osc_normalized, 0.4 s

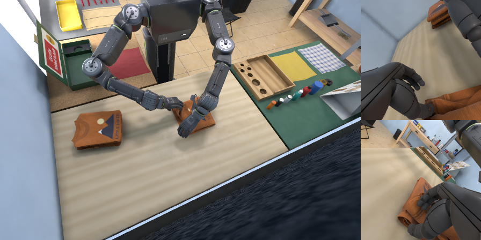R 467 -143 44, 0 19 -98, -1 98 19, 36, tips 12 15 104, 17 63 105, 4 64 105, -11 64 102, -23 66 92. L 610 -147 46, 2 -6 -100, -31 95 -6, 37, tips 13 -14 104, 18 -64 105, 4 -64 105, -11 -64 102, -23 -66 92. Base. Camera 908 -373 819, -40 26 -88, 41 91 8

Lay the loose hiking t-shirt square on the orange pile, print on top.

[0.004, -0.158, 0.005, -0.237, 0.003, 0.001, 0.10, 0.000, 0.000, 0.000, 0.000, 0.000, 0.000, 0.000, 0.000, 0.000, 0.000, 0.000, 0.000, 0.000, 0.000, 0.000, -0.003, -0.159, -0.002, -0.165, -0.059, 0.178, 0.08, 0.000, 0.000, 0.000, 0.000, 0.000, 0.000, 0.000, 0.000, 0.000, 0.000, 0.000, 0.000, 0.000, 0.000, 0.000, 0.000, 0.000, 0.000]
